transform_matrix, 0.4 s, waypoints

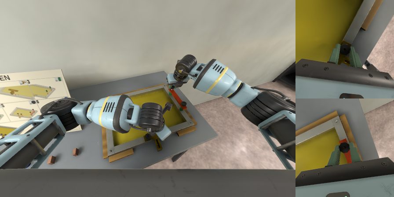R 646 -159 96, 36 6 -93, 16 -99 0, 26. L 367 -67 57, 20 -28 -94, -82 -58 0, 26. Base. Head 0 48. Camera 163 0 519, 67 0 -74, 0 -100 0
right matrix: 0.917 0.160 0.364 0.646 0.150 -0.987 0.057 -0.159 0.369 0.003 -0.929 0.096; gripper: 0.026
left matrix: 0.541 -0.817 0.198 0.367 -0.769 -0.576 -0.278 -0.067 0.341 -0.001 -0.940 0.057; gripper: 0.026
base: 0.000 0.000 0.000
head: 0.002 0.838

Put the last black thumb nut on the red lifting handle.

right matrix: 0.917 0.160 0.365 0.645 0.150 -0.987 0.057 -0.159 0.369 0.002 -0.929 0.085; gripper: 0.000
left matrix: 0.542 -0.817 0.196 0.367 -0.769 -0.576 -0.277 -0.067 0.340 -0.001 -0.940 0.045; gripper: 0.000
head: 0.003 0.839
